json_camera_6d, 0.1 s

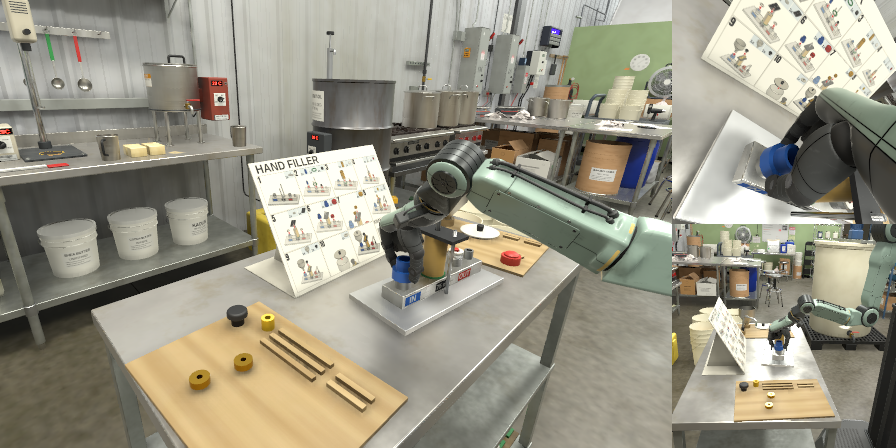R 135 88 762, 13 89 43, -46 -33 82, 25, tips 18 25 149, 20 84 150, 8 54 75, -14 52 67. Base. Camera 437, 3 -93 -36
{"arm": {"position": [0.135, 0.088, 0.762], "rotation": [-0.877, 0.303, -0.373, -0.463, -0.328, 0.823], "gripper": 0.025, "thumb": [0.018, 0.025, 0.149], "index": [0.020, 0.084, 0.150], "middle": [0.008, 0.054, 0.075], "ring": [-0.014, 0.052, 0.067]}, "base": [0.000, 0.000, 0.000]}

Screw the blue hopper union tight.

{"arm": {"position": [0.135, 0.088, 0.762], "rotation": [-0.888, 0.295, -0.352, -0.440, -0.332, 0.834], "gripper": 0.010, "thumb": [0.022, 0.053, 0.142], "index": [0.024, 0.057, 0.142], "middle": [0.008, 0.053, 0.076], "ring": [-0.014, 0.052, 0.067]}, "base": [0.000, 0.000, 0.000]}
